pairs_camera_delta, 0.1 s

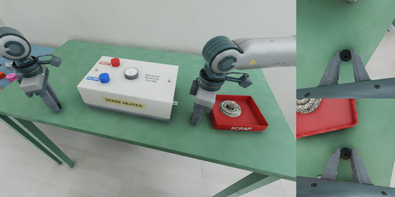R 173 72 538, 0 68 73, -38 67 -63, 26. L -365 30 579, 0 68 73, 34 69 -64, 26. Camera 1280, 0 -68 -73

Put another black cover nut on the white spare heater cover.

R: position x=+0 y=-6 z=-6 grip=-10 | L: position x=+1 y=-8 z=-7 rotation rx=+0.1 ry=+0.0 rz=+0.0 grip=-26
